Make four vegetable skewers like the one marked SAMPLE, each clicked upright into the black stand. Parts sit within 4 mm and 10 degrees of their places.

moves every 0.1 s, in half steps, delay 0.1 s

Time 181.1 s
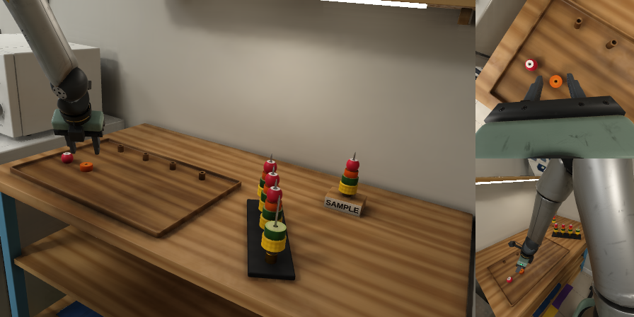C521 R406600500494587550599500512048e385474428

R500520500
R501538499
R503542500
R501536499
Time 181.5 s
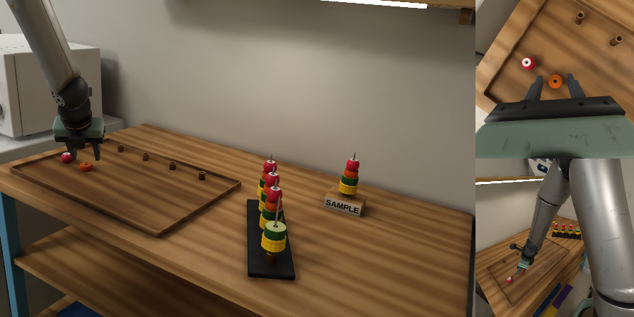C521 R406604500494587550599500512048e389476429

R500526500
R500514500500500500460
R500506500500500500460
R500504500500500500460
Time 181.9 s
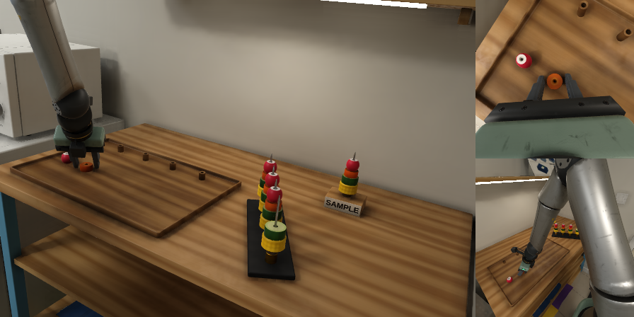C521 R407610500494587550599500512041e395479431

hold
hold
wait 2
R501488499
R504470499
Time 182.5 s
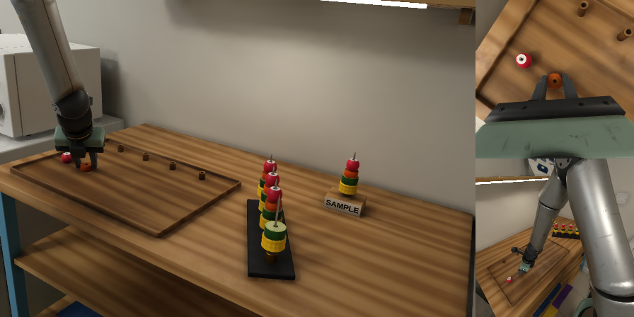C521 R407610500494587550599500512030e395480431

R514452492
R528442477
R548444460500506500500
R565454449500512500500
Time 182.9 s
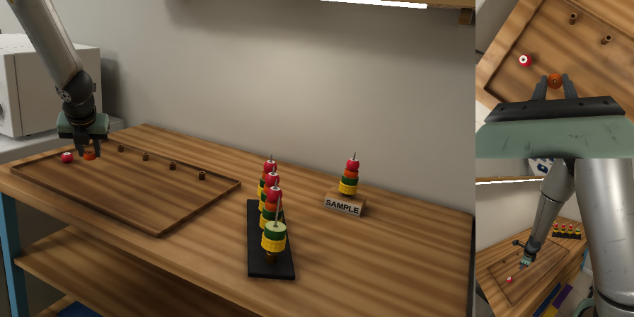C521 R411599497494586550599500512030e387474427

R575468442500514500500
R579476441500516500500
R581480439500520500500
R581480439500520500500
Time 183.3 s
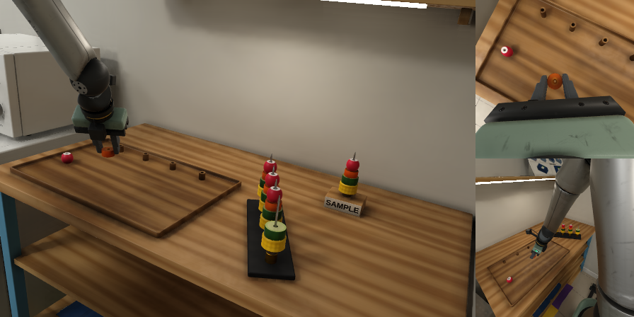C521 R428592484500586550600500500030e384471420

R579478438500522500500
R579478438499522499500
R581478439499522499500
R581480439500524500500
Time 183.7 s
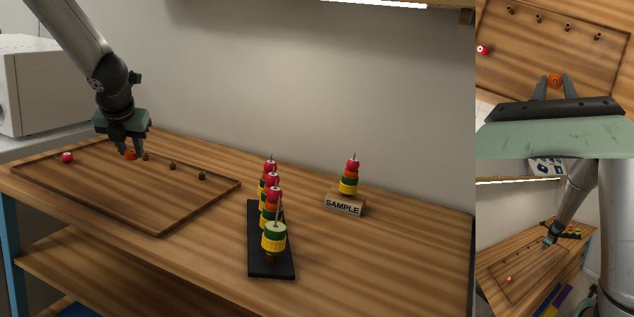C521 R446587470509586550599500483030e384470415

R581480439500524500500
R578480439500524500500
R578478439500524500500
R579478438500524500500
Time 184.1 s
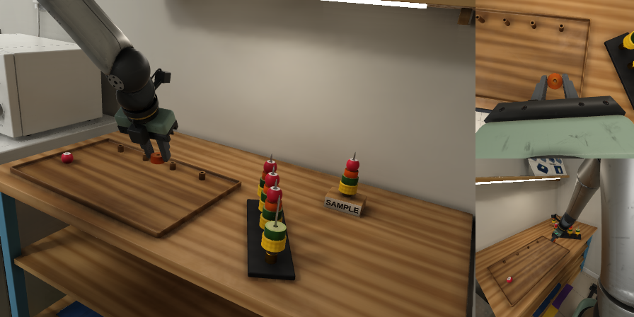C521 R463582456517586547594500465030e388471413

R581480439499524499500
R581480439499522499500
R579480438500522500500
R579480438500522500500
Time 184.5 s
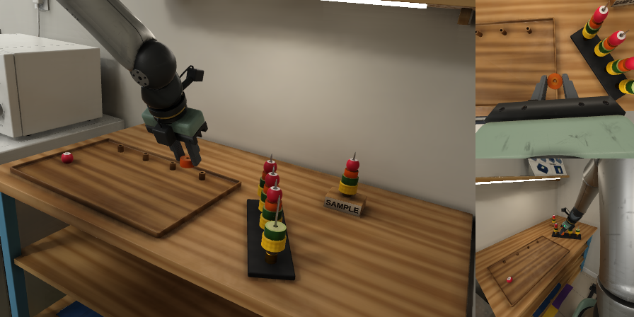C521 R481577443525587543586500450030e393473412

R581482439500520500500
R581482439500520500500
R579486438500518500500e542524486
R579488438500516497500
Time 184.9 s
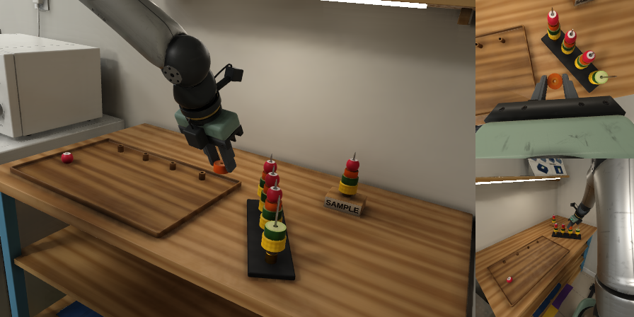C521 R499573429531587539577501437030e401477411

R581492436500510497500
R579496441
R568500449
R552502459
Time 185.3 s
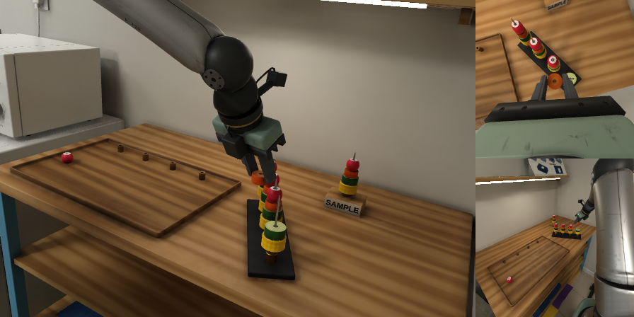C521 R517572415534587537574500432030e413485408

R533502473
R518502484
R508500494500502500500
hold
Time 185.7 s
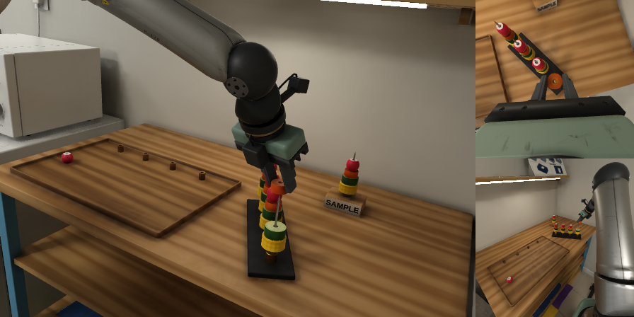C521 R523572410534587537573500432030e419491405

hold
hold
R500506500
R501512499
R501520499
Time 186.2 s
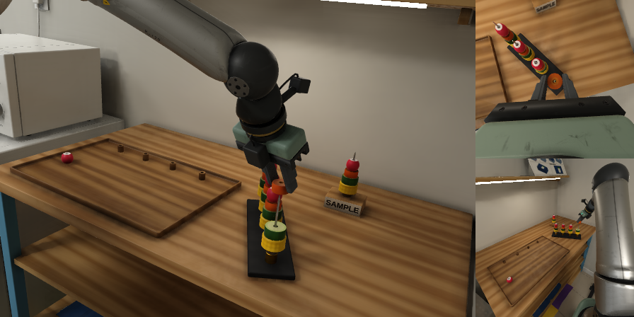C521 R523573410534587537573500432030e420491405

R500528500
R500534500
R500538500
R500540500
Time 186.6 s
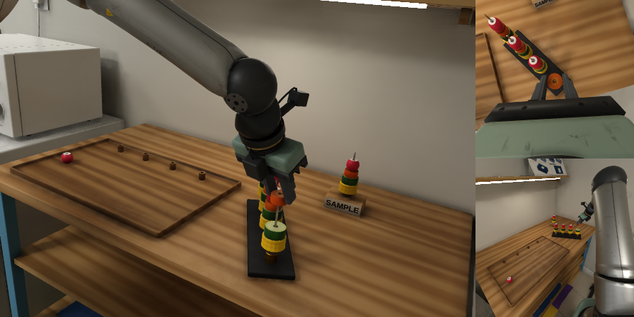C521 R523578410534587537573500432030e422493405

R500542500
R500536500
R500530500
R500520500
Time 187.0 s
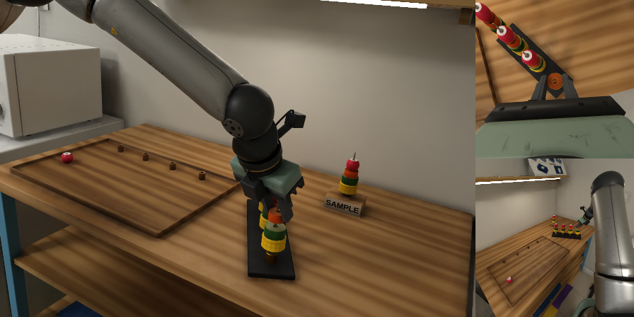C521 R523587410534587537573500432030e424496404

R500510500
R500504500
hold
hold
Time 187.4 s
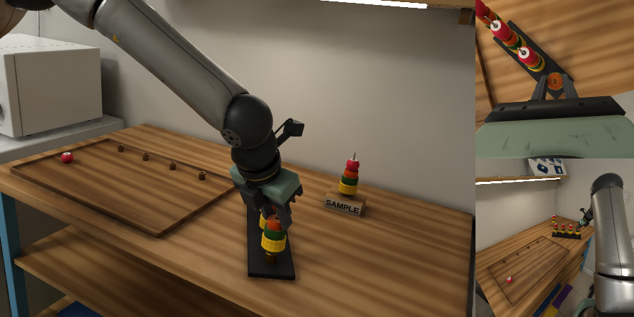C521 R523590410534587537573500432030e425497404

R500502500500500500517
hold
hold
hold
R494496494
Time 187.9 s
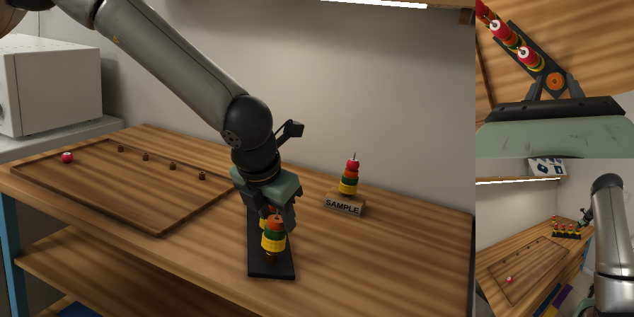C521 R523590410534587537573500432047e425497404

R483490483
R463484480
R442482487
R426484506500496500500
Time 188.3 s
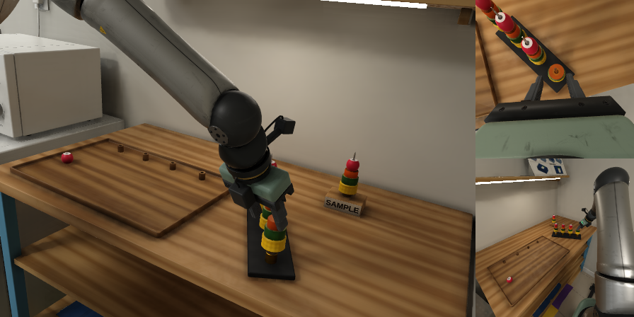C521 R519589407534587537573500432047e422493403

R418490534500492500500
R416496555499488501500
R419500566499484501500
R421502568500482500500
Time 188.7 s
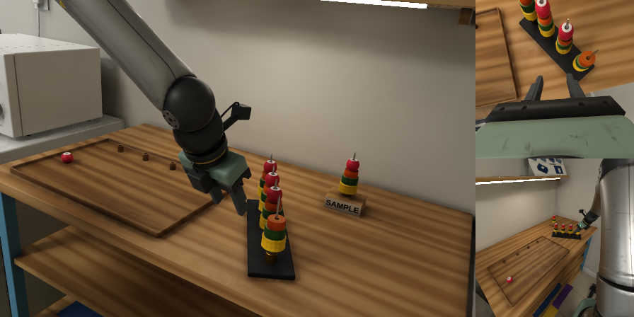C521 R499586415532587539578500437047e410483404

R421502568501480501500
R422500569500478503500
R422502569499476501500
R421502571500476500500
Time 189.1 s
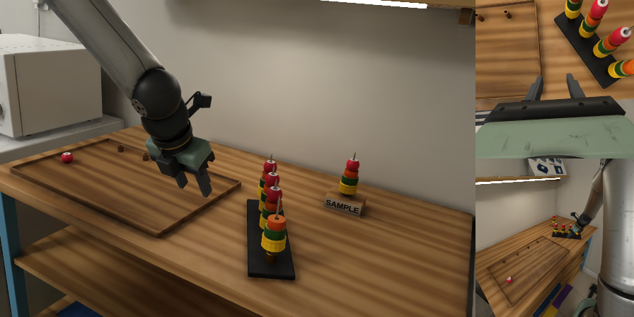C521 R482586431525587543587500450047e401476406

R421500568501476501500
R421500568501476501500
R421502568500476500500
R422502569500474500500
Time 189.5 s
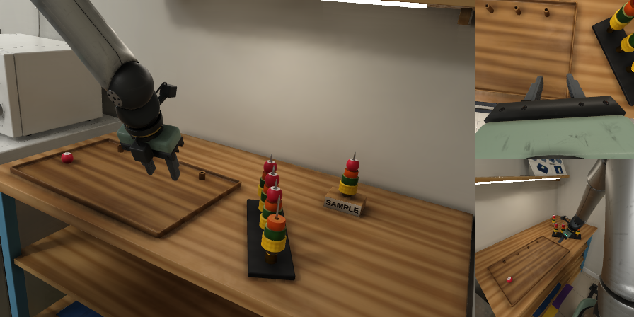C521 R466587444518586547593500465047e392472408

R422500569500474500500
R422500566500474500500
R421500568501474501500
R421502568500476503500
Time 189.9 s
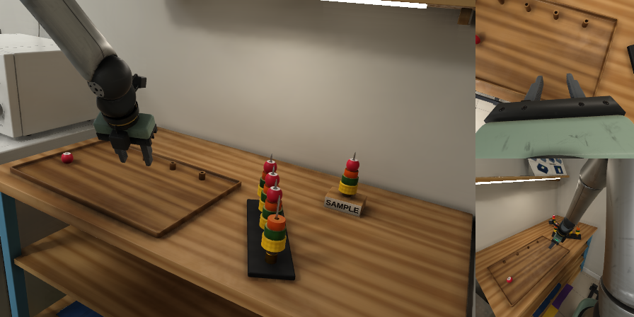C521 R449587459509587549599499484047e386470411

R424502568499476501500
R421502568500476500500
R421500568500476500500
R421500568500478500500
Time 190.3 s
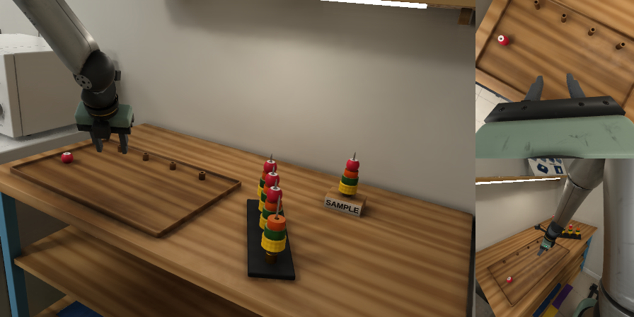C521 R429587476498587550600500504047e381468414

R422502569501480501500
R422502566501480501500
R422500566500480500500
R421502568500484500500
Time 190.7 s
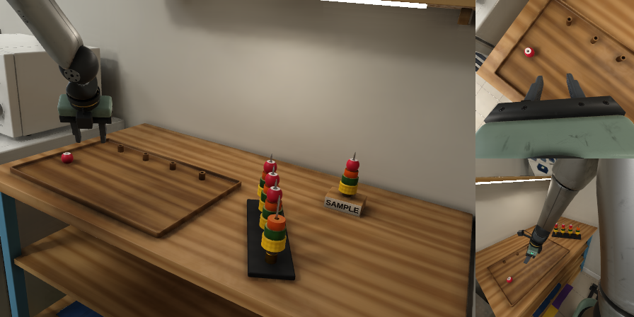C521 R412588491490587549598500520047e378468418

R422506569500490500500
R429516562500494500500e504510530
R438530554
R456540538
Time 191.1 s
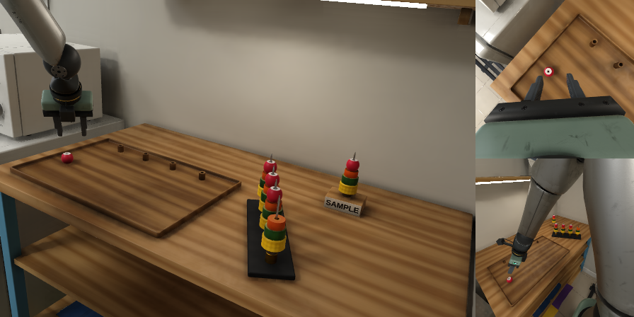C521 R395590506486587548596500527047e376470425

R475542523
R492534508
R497522503
R499512501
